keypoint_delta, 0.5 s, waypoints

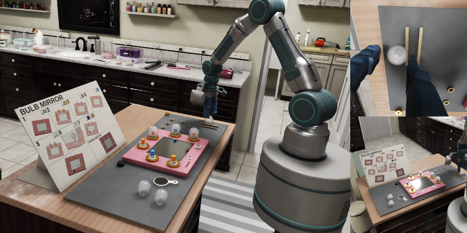R 196 540 1414, -1 100 0, -60 0 -80, 54. Base. Camera 609, 2 37 93, 100 -6 0

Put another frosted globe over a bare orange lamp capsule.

R501527503501501500501501500 B500500500
